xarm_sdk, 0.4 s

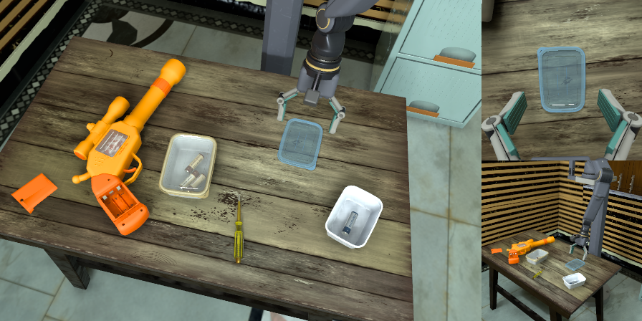R 357 131 52, 29 0 -96, 1 -100 0, 96. Camera 877 127 716, -51 -13 -85, -28 96 2
arm.set_servo_cartesian([356.8, 131.0, 52.3, 179.7, -17.0, 0.4])
arm.set_gripper_position(848)

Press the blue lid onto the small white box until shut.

arm.set_servo_cartesian([373.6, 130.2, 12.4, 179.8, -17.1, 0.4])
